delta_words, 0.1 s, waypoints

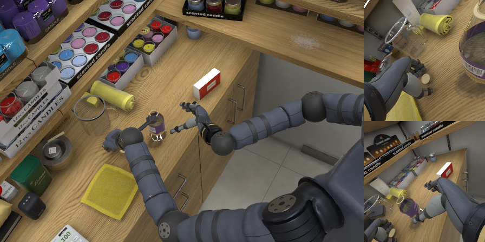R -89 1090 769, -84 47 28, 31 0 95, 95, tips 15 -8 124, 21 102 126, 4 102 125, -13 103 122, -27 102 104. L -292 1197 719, 0 100 0, 73 1 -68, 50, tips 15 -14 124, 21 -81 125, 4 -76 125, -12 -74 122, -29 -79 109. Camera 1211, -6 82 57, 100 7 0

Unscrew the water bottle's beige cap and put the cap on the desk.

R left 1 away 1 tipaway 0t500499500i500500500m500500500r500500500l499500500 L up 1 close 1t500498500i500501500m500499500r500497500l501499500
